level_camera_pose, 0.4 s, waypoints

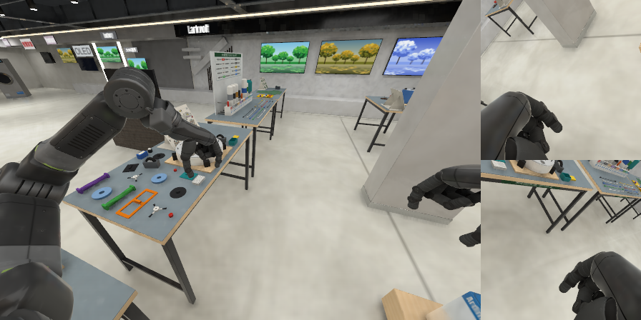R 354 244 186, 0 100 -1, -26 0 97, 40, tips 15 9 124, 15 84 126, 6 44 74, -10 40 66, -21 39 60. L -97 245 349, 0 100 0, -82 0 -57, 40, tips 15 -9 125, 15 -84 125, 6 -44 74, -10 -40 66, -21 -39 60. Base. Head 20 31. Camera 1447, 0 54 84, 100 1 0
R588561296500600499474500597040t500500500i500500500m500500500r500500500l500500500 L476561337500600500418500443040t500500500i500500500m500500500r500500500l500500500 B500500500 E500500

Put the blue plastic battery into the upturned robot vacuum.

R588561296500600499475500597040 Ll500500501 B593499500
